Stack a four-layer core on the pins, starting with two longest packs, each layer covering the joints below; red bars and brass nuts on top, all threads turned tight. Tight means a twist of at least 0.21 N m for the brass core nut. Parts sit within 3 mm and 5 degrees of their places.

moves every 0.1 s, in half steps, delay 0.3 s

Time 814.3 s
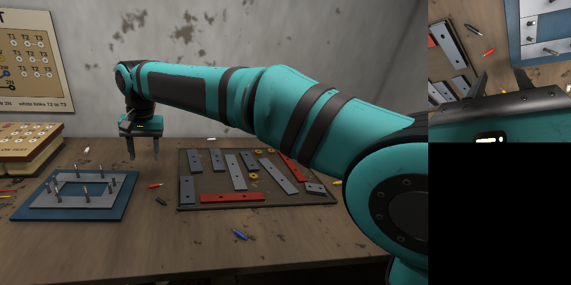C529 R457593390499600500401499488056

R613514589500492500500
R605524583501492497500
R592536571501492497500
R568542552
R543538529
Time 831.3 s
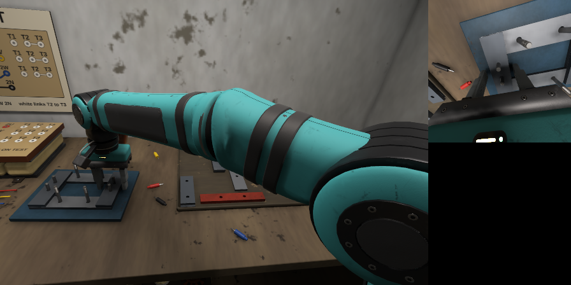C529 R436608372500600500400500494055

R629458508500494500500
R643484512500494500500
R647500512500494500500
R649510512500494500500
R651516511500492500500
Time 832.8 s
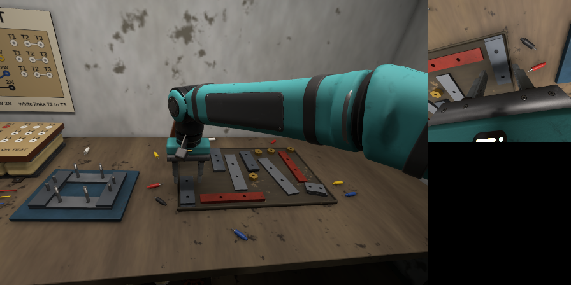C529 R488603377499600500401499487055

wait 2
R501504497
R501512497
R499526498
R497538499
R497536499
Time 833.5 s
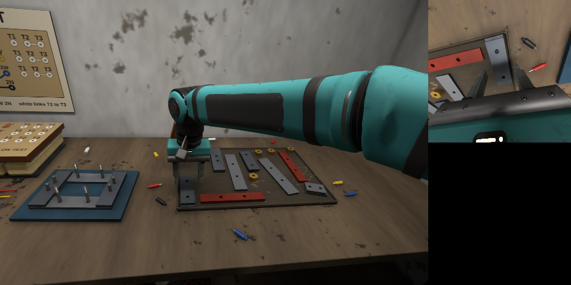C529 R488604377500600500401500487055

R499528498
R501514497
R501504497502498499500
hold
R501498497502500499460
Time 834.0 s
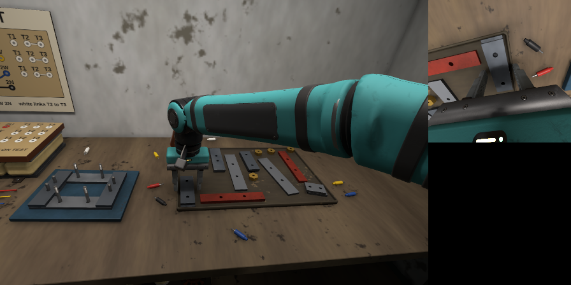C529 R488611377500600500401500487055

R501496497500500500460
R501496497500500500460
R501496497500500500490
R501494497500500500490
R501486497500500500490
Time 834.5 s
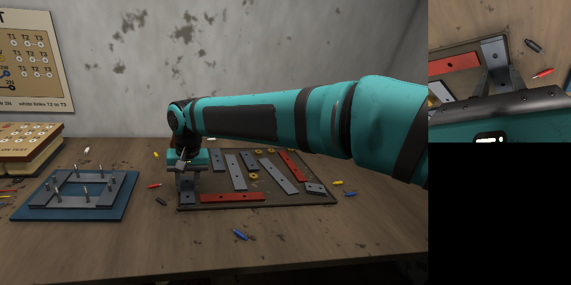C529 R488611377500600500401500486039

R501472497
R499444498
R494418500500496500500
R475400501501484502500
R453398504501472502500
R434418505501460502500
R423442505501454502500
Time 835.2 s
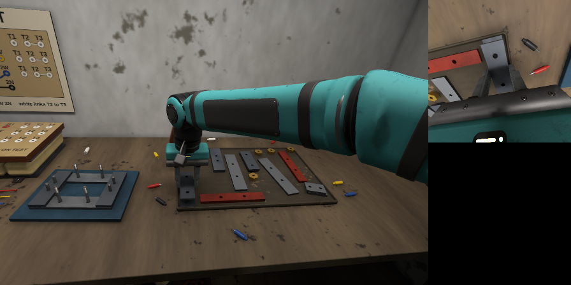C529 R488605377500600500401500486039

R419466506501450502500
R417482505501450504500
R415492506501450504500
R415494506501450504500
R415496506501450504500
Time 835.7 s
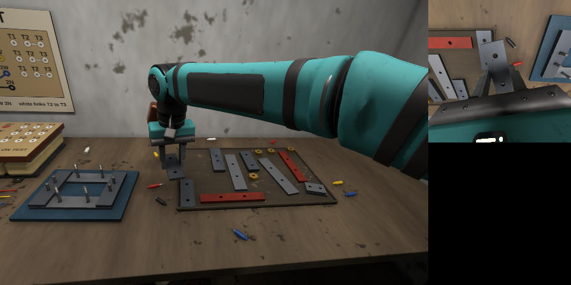C529 R476591378499600501407499462039

R415494506501450504500
R417496505501450504500
R417496505499450504500
R417496505499450504500
R417496505499450504500
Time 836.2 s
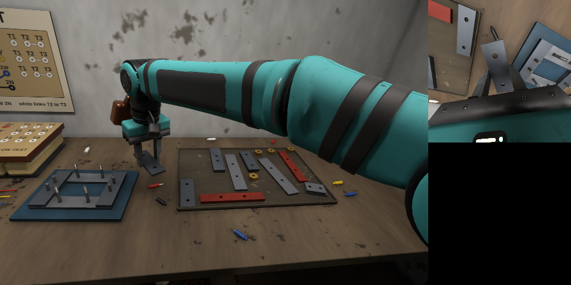C529 R459591380497600501425498433039

R415494506499450504500
R414496504499450503500
R417494505499450503500
R417496505499450503500
R417496505499450503500
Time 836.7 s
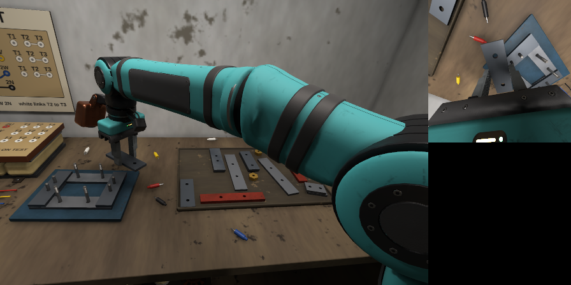C529 R442591381494600499452497412039

R416498503499450503500
R420504504499452503500
R429510505499456503500
R448514502499468503500
R467516502499480503500
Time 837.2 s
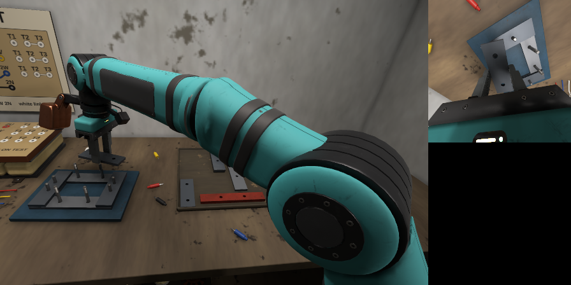C529 R425591382494600496484495401039

R485510499
hold
hold
hold
R501496497
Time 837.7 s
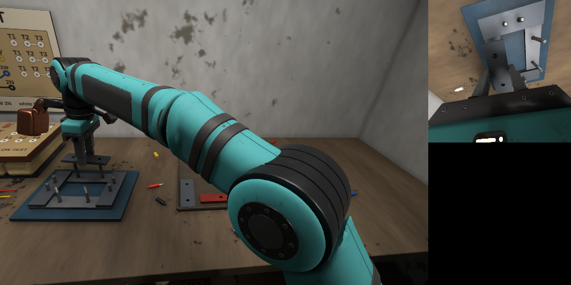C529 R415594383493600494506494400039

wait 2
R501498497
R501500497502500499500
R501510497
R501518497
R504522501
R504524501
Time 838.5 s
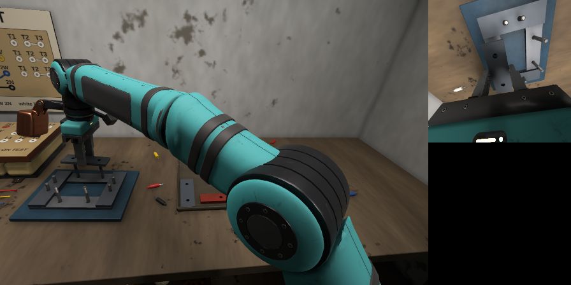C529 R415595383493600494506494400039

R504526501
R504528499
R504536499505500496500
R501542497507500491500
R501542497510500488500
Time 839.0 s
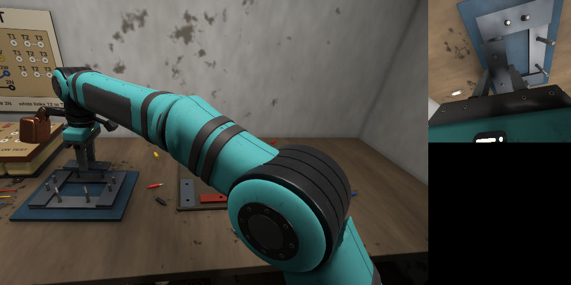C529 R415600383493600494506495400039

R501534496509500488500
R501520496
hold
R501498496502500499500
hold
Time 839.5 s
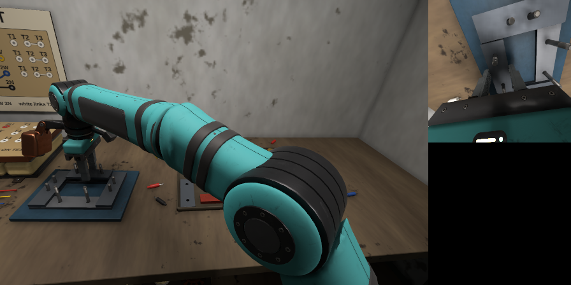C529 R415608383499600499506499400039

hold
hold
R501498497500500500516
hold
hold
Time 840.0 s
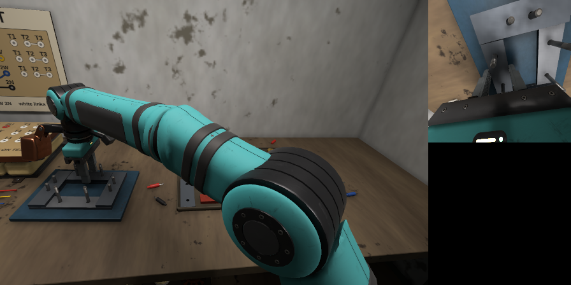C529 R415609383500600500506500400039

hold
R502492499
R502482499
R504460499
R504430499
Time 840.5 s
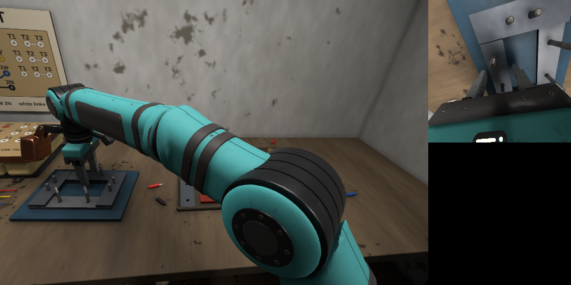C529 R415609383500600500506500400055

R525412504500506500500
R556408514500518500500
R592426526500530500500
R621450533500540500500
R635474538500544500500
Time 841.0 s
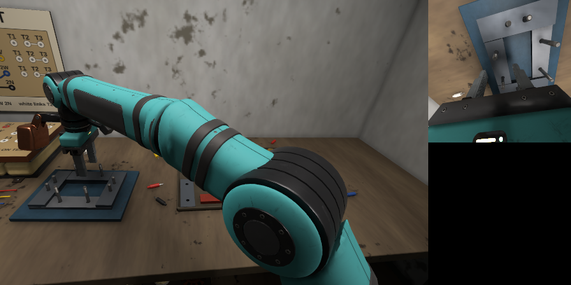C529 R416600383500600500505500400055

R640492538500546500500
R642498540502546499500
R642500540502546499500
R644502539502548499500
R644502539500548500500
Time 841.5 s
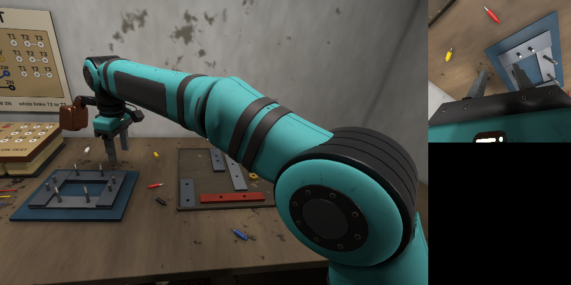C529 R439592390500600500478500402055

R644504539500548500500
R644502539500546500500
R644502539500546500500
R644502539500546500500
R642502540502546499500
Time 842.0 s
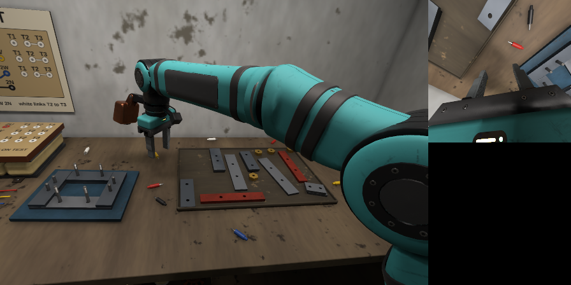C529 R466593399500600500448500414055

R642502540501546497500
R642502540501546497500
R644502539499548498500
R644502539500548500500
R644504539500548500500
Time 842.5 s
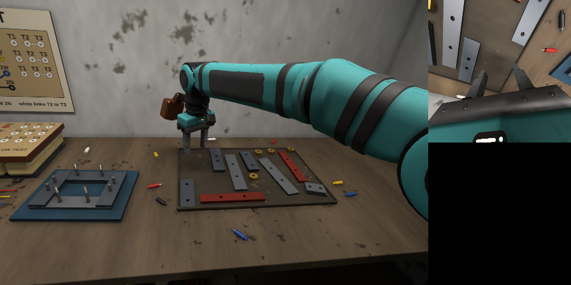C529 R494594407500600500424500435055

R642504540502546499500
R640508540502546499500
R630520536502542499500
R611532530500536500500
R582540521499526498500
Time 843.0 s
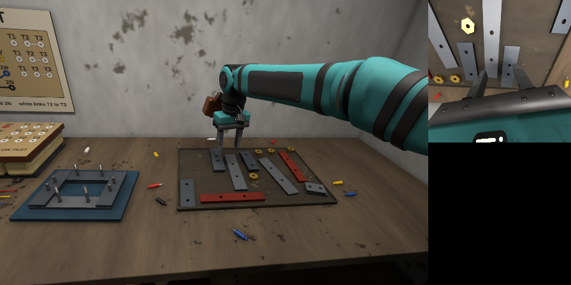C529 R521596415500600500408499462055

R549538512499516498500
R525528506
hold
hold
hold
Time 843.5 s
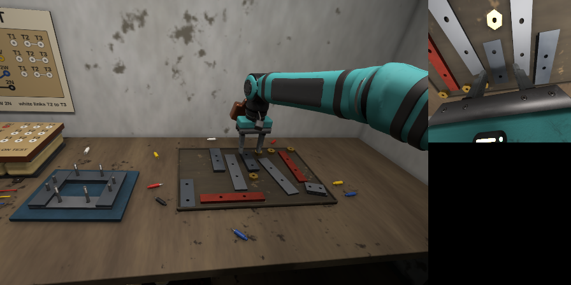C529 R539602421500600499402500482055

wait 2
R501504497
R501512497
R502528499
R503538501
R504538501
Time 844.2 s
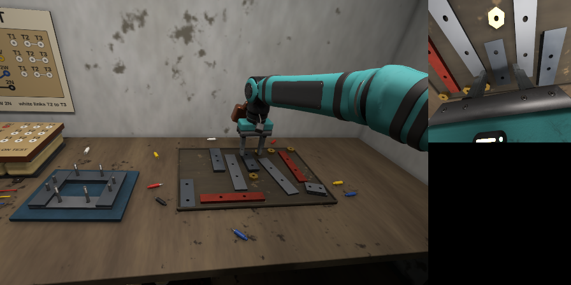C529 R540604421500600500402500482055

R504528499
R503514497
R501504497
hold
R502498499503500501460
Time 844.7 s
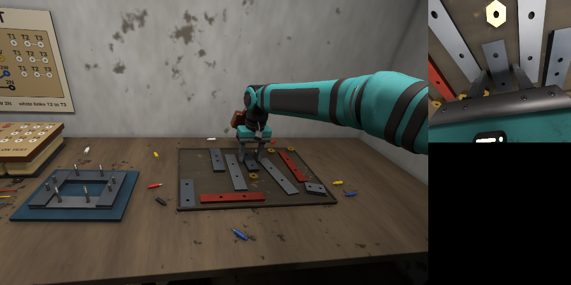C529 R540611421500600500402500482055

R502498499503500501460
R502496499500500500460
R501496497500500500490
R501494497500500500490
R501486497500500500490
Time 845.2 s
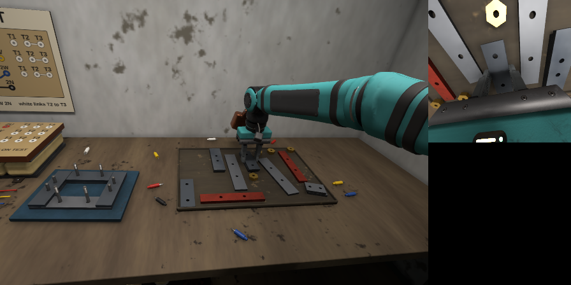C529 R540611421500600500402500482039

R501470497
R497440497
R489410493502496499500
R465392479502488499500
R436394464502478499500
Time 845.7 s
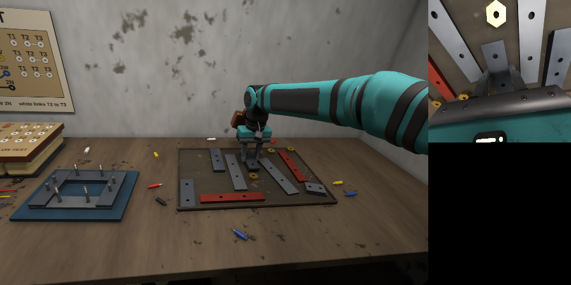C529 R540610421500600500402500482039

R405418450502468499500
R384446438502460499500
R371472432502456499500
R366486430503454501500
R363492429503454501500
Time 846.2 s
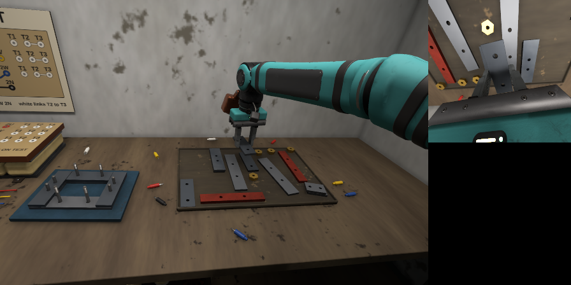C529 R530592416501600501404501471039

R363496429503454501500
R363496429503454501500
R363496429503454501500
R363496429501454502500
R363496429501454502500
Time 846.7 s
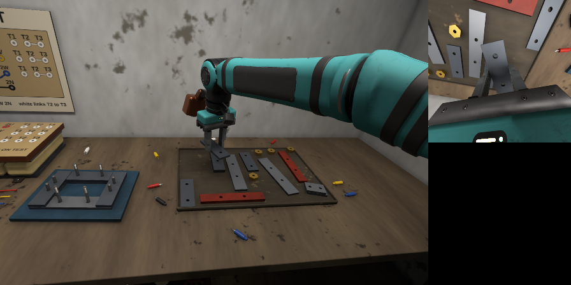C529 R504590403501600503418503443039

R363498429501454502500
R363498429503454501500
R363496427503454503500
R363494427503454503500
R363496427501454504500
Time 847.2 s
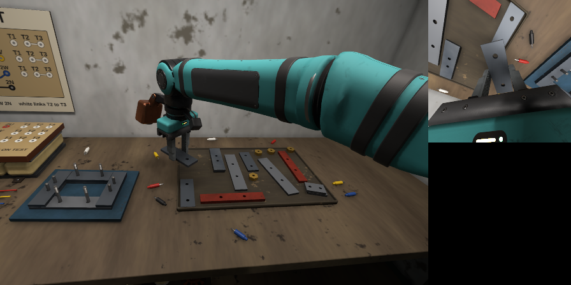C529 R477591389499600504439503421039

R361496429501454502500
R361496429501452502500
R361496429501452502500
R363496427501454504500
R365498428501454504500
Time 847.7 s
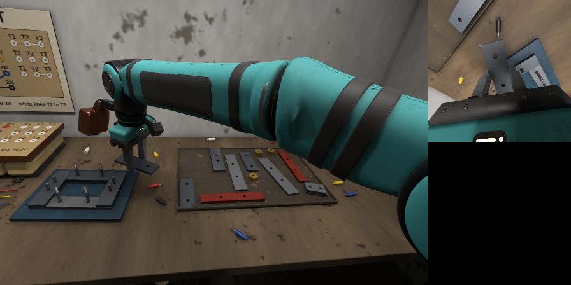C529 R450590375497600506466504406039

R376504435503460503500
R395510445503464501500
R426516461501476502500
R455516476501484502500
R481512488
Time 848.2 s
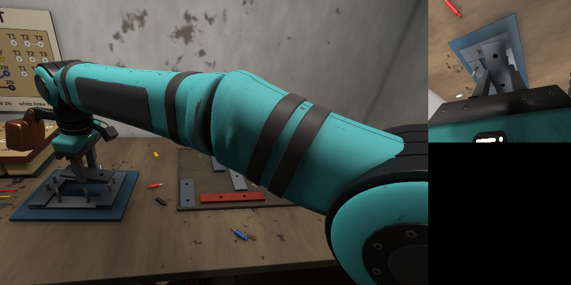C529 R424591362494600505496505400039

hold
hold
hold
R501496497
hold
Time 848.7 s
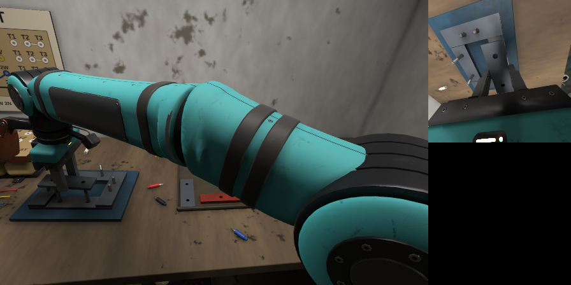C529 R416594358493600505506506400039

hold
R501498497
R501502497
R501512497
R501520497
R503524497
R505526496
R504526494
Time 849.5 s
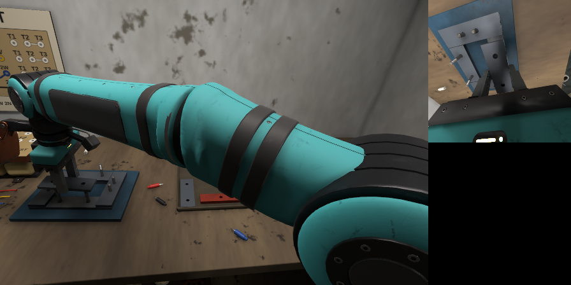C529 R416596358493600505506506400039

R504528494497500499500
R502536495494500496500
R502546495492500490500
R501546497491500486500
R501538497491500486500
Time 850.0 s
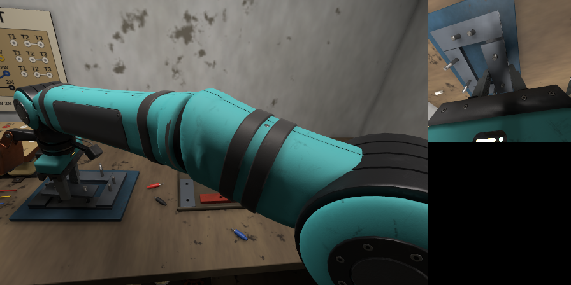C529 R416601358492600505505506400040

R499522498
hold
R501500497
hold
hold
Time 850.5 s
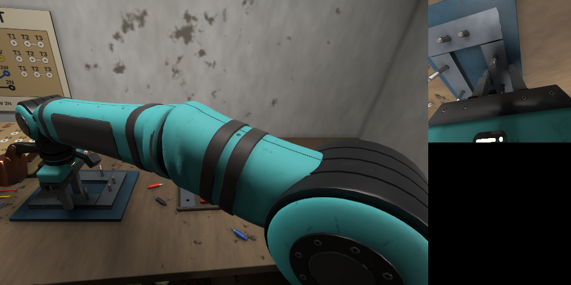C529 R416609358500600500506500400040

R501498497500500500516
hold
hold
hold
R501490497
R501480497
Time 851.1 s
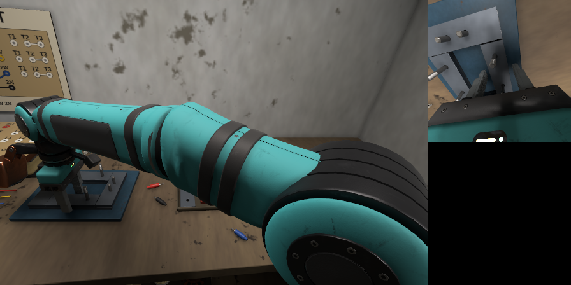C529 R416610358500600500506500400055

R504456499
R508424499500502500500
R531406508500508500500
R566408518500518500500
R603430531500526500500
R631458539500532500500
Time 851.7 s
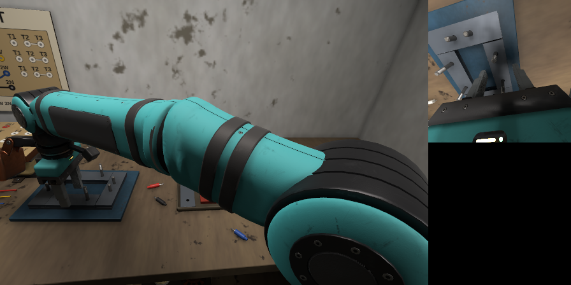C529 R417603358500600500505500400055

R643480542500536500500
R650496543500538500500
R650502543500538500500
R650504543500538500500
R650504543500538500500
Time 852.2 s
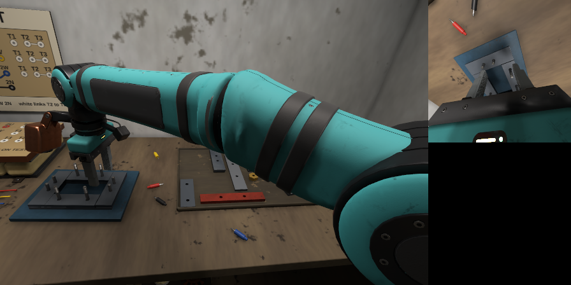C529 R437592365500600500487500401055

R650504543502538499500
R652504543502538499500
R650504543502538499500
R650502543500538500500
R651504545500538500500
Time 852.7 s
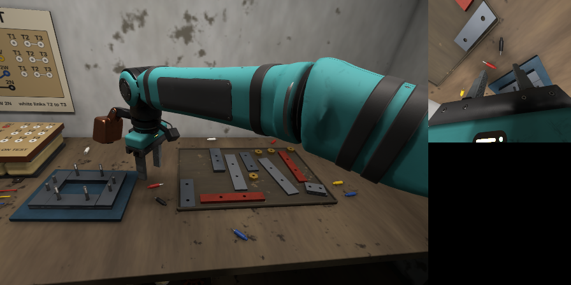C529 R466594374500600499462499408055

R651504545500538500500
R651504545502538499500
R650504543501538497500
R650504543501538497500
R650504543501538497500
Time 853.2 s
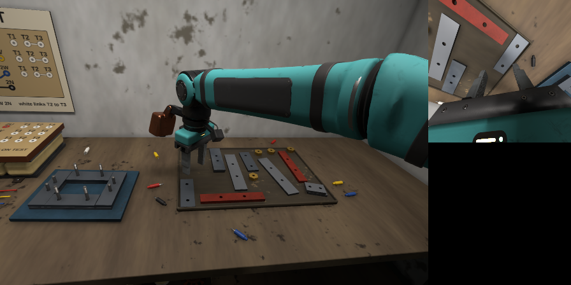C529 R495595383499600499439499420055

R651504545502538499500
R651504545502538499500
R651502545502538499500
R650506543500538500500
R650510543499538498500
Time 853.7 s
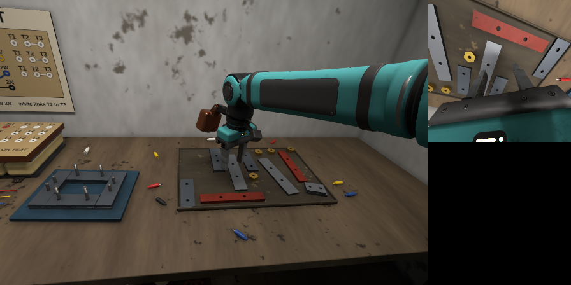C529 R524597392500600500421500439055

R640520540499536498500
R624532536501530497500
R593540528502524499500
R559540517
R531530508
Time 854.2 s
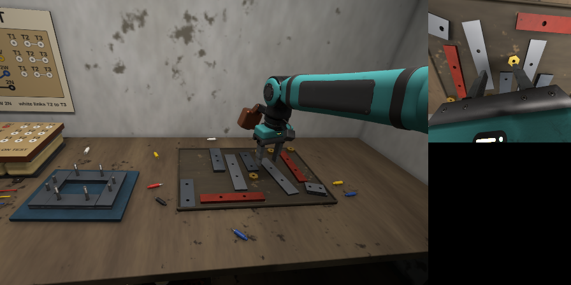C529 R552599401499600500408499461055

hold
hold
R501500497
hold
hold
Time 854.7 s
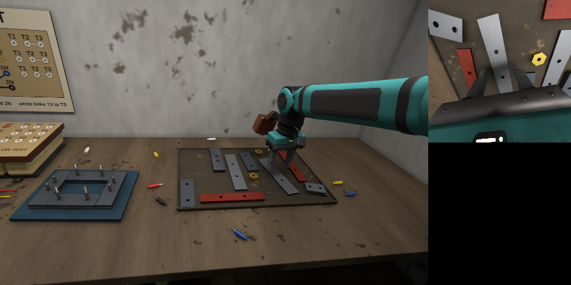C529 R562606404500600500405500469055

hold
R502504499
R502512499
R500528500
R499538498
R499538498
R499528498
R501514497
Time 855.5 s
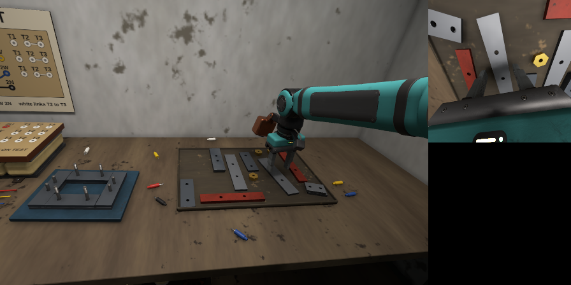C529 R562608404500600500405500468055

R501504497500500500500
hold
R501498497500500500460
R502498499500500500460
R502498499500500500460
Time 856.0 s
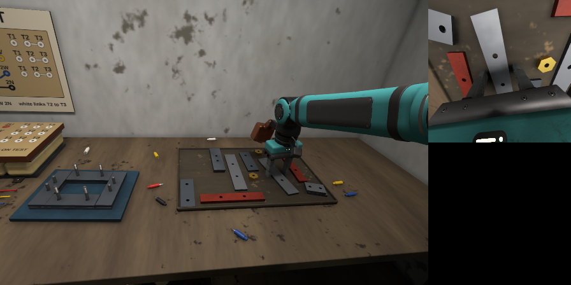C529 R561613404500600500405500468055

R502498499500500500490
R502496499500500500490
R501486497500500500490
R501472497
R497440497
R490410497500498500500
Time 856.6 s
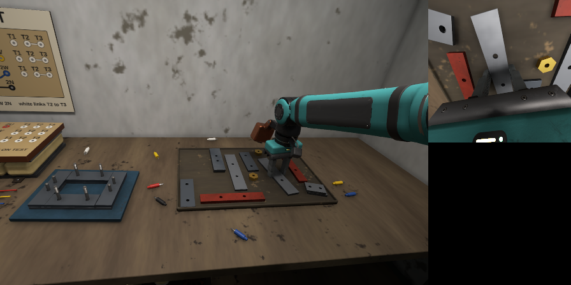C529 R562613404500600500405500468040

R468386493500492500500
R439382490501484502500
R405406486501476502500
R377434483501468502500
R361466481501464502500
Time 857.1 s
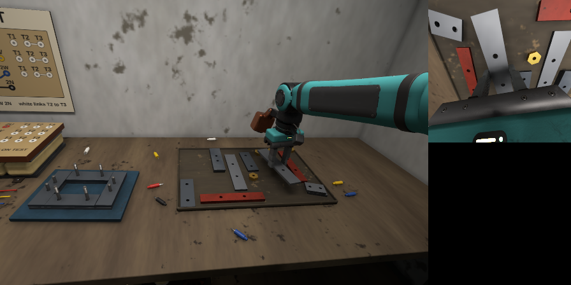C529 R559601404500600500406500467040

R351482478501462504500
R349490476501462504500
R349492476501462504500
R349494476501462504500
R349496478499462504500
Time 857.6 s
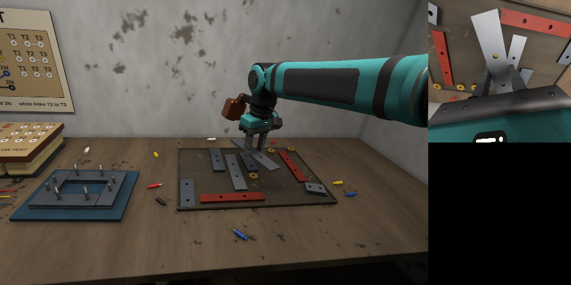C529 R535591401499600500415500447040

R349496476499462504500
R349496476499460504500
R349496476501460504500
R349496476501460504500
R349496476499462504500
